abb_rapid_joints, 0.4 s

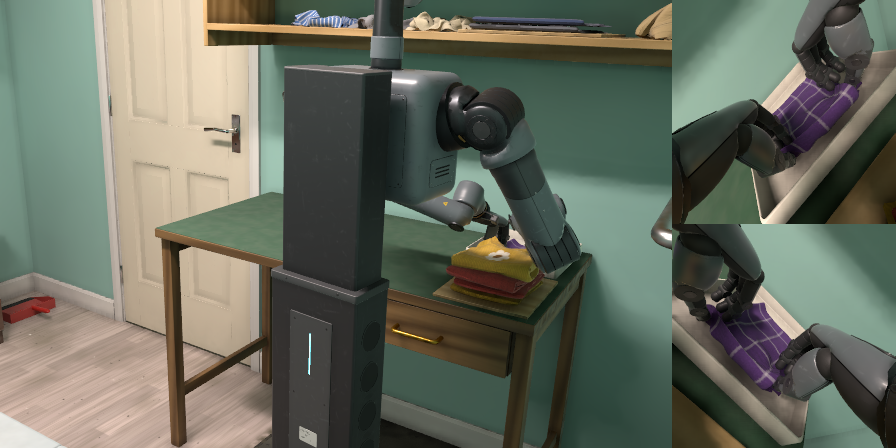R joints 16 26 -33 88 9 -43 27, 639 -160 35, 19 2 -98, 95 25 19, 11, tips 17 32 124, 25 60 125, 6 60 125, -14 60 121. L joints 45 23 -75 77 2 -52 75, 627 -26 32, 19 2 -98, -96 23 -18, 13, tips 17 -32 124, 25 -62 125, 6 -61 125, -14 -61 121. Torso joints 729. Base. Camera -1089 -742 637, 77 57 -29, 61 -79 3
T_ROB_R: MoveAbsJ [16.5,26.1,-33.0,87.6,8.9,-43.3,27.5], vmax, fine, tool0;
T_ROB_R: g_MoveTo 11.4;
T_ROB_R: Set_thumb [16.7,32.3,123.8];
T_ROB_R: Set_index [24.7,60.3,124.6];
T_ROB_R: Set_middle [5.6,60.1,124.8];
T_ROB_R: Set_ring [-13.7,59.8,121.1];
T_ROB_L: MoveAbsJ [44.8,23.3,-75.0,76.9,1.9,-52.3,75.4], vmax, fine, tool0;
T_ROB_L: g_MoveTo 13.1;
T_ROB_L: Set_thumb [16.8,-31.9,123.8];
T_ROB_L: Set_index [24.8,-61.7,124.9];
T_ROB_L: Set_middle [5.6,-61.2,124.5];
T_ROB_L: Set_ring [-13.8,-60.6,121.1];
Set_torso [729.0];
Set_base [0.0,0.0,0.0];

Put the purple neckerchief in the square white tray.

T_ROB_R: MoveAbsJ [16.8,25.8,-32.9,87.1,8.3,-42.9,27.6], vmax, fine, tool0;
T_ROB_R: g_MoveTo 19.9;
T_ROB_R: Set_thumb [16.9,28.7,123.8];
T_ROB_R: Set_index [24.9,65.0,124.6];
T_ROB_R: Set_middle [5.6,64.9,124.8];
T_ROB_R: Set_ring [-14.2,64.1,121.2];
T_ROB_L: MoveAbsJ [45.0,23.1,-74.8,76.5,1.2,-52.0,75.7], vmax, fine, tool0;
T_ROB_L: g_MoveTo 20.9;
T_ROB_L: Set_thumb [16.9,-28.0,123.8];
T_ROB_L: Set_index [24.8,-64.5,124.7];
T_ROB_L: Set_middle [5.6,-65.4,124.4];
T_ROB_L: Set_ring [-13.9,-66.4,121.1];
Set_base [-0.1,0.0,0.0];
